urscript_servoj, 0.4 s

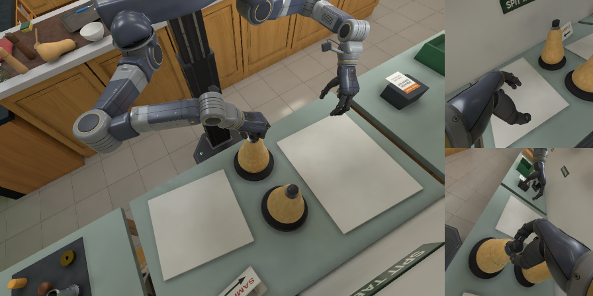R joints 36 89 -90 103 99 -54 -17, 417 -3 247, 0 0 -100, 16 99 0, 35, tips 15 22 124, 23 71 125, 6 72 125, -10 40 66, -21 39 59. L joints 91 70 -86 104 90 -61 5, 440 308 218, -6 -35 -93, -98 18 0, 70, tips 15 -5 124, 24 -89 125, 6 -89 125, -10 -40 66, -21 -39 60. Torso joints 637. Base. Camera 757 -198 866, -48 11 -87, 45 88 -14
servoj([0.6231, 1.5606, -1.5715, 1.7920, 1.7359, -0.9509, -0.2991]) # right
rq_move(163) # right
set_thumb([0.015, 0.022, 0.124]) # right
set_index([0.023, 0.071, 0.125]) # right
set_middle([0.006, 0.072, 0.125]) # right
set_ring([-0.010, 0.040, 0.066]) # right
set_little([-0.021, 0.039, 0.059]) # right
servoj([1.5853, 1.2270, -1.4970, 1.8221, 1.5735, -1.0604, 0.0791]) # left
rq_move(70) # left
set_thumb([0.015, -0.005, 0.124]) # left
set_index([0.024, -0.089, 0.125]) # left
set_middle([0.006, -0.089, 0.125]) # left
set_ring([-0.010, -0.040, 0.066]) # left
set_little([-0.021, -0.039, 0.060]) # left
set_torso([0.637])
set_base([0.000, 0.000, 0.0000])

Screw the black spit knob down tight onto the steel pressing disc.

servoj([0.4191, 1.4551, -1.4379, 1.4281, 2.0272, -1.4284, -1.1769]) # right
rq_move(162) # right
set_index([0.023, 0.071, 0.126]) # right
set_little([-0.021, 0.040, 0.060]) # right
servoj([1.5851, 1.2320, -1.4913, 1.8242, 1.5785, -1.0645, 0.0820]) # left
set_thumb([0.015, -0.004, 0.124]) # left
set_little([-0.021, -0.039, 0.059]) # left
set_torso([0.634])
